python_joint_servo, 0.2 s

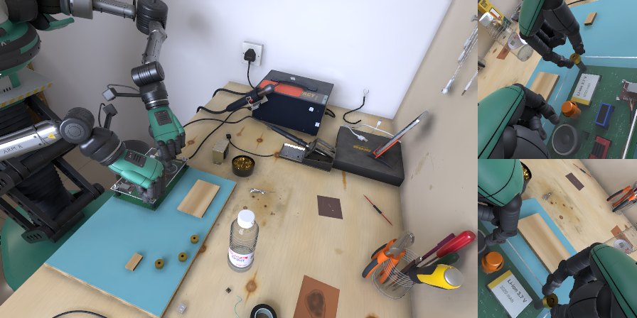R joints 56 28 -51 92 38 -69 22, 592 -62 64, 0 -1 -100, 91 42 0, 0, tips 5 37 125, 26 54 125, 7 45 70, -10 41 62, -22 40 56. L joints 83 43 -91 103 56 -49 35, 541 60 62, 1 0 -100, -82 57 -1, 32, tips 15 -14 125, 15 -79 126, 6 -43 74, -10 -40 66, -22 -39 60. Torso joints 217. Base. Camera 926 -399 558, -27 72 -64, 91 41 7
right.servo_j([0.971, 0.481, -0.894, 1.603, 0.660, -1.201, 0.389])
right.gripper.move(0.000)
right.move_thumb(0.005, 0.037, 0.125)
right.move_index(0.026, 0.054, 0.125)
right.move_middle(0.007, 0.045, 0.070)
right.move_ring(-0.010, 0.041, 0.062)
right.move_little(-0.022, 0.040, 0.056)
left.servo_j([1.455, 0.755, -1.581, 1.792, 0.974, -0.854, 0.608])
left.gripper.move(0.032)
left.move_thumb(0.015, -0.014, 0.125)
left.move_index(0.015, -0.079, 0.126)
left.move_middle(0.006, -0.043, 0.074)
left.move_ring(-0.010, -0.040, 0.066)
left.move_little(-0.022, -0.039, 0.060)
torso.move(0.217)
base.move(0.000, 0.000, 0.000)

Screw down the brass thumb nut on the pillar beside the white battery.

right.servo_j([0.973, 0.479, -0.894, 1.598, 0.661, -1.201, 0.387])
right.gripper.move(0.001)
right.move_thumb(0.013, 0.043, 0.124)
right.move_index(0.023, 0.047, 0.123)
right.move_middle(0.007, 0.045, 0.069)
right.move_little(-0.021, 0.040, 0.056)
left.servo_j([1.441, 0.756, -1.589, 1.787, 0.956, -0.839, 0.613])
left.move_little(-0.021, -0.039, 0.060)
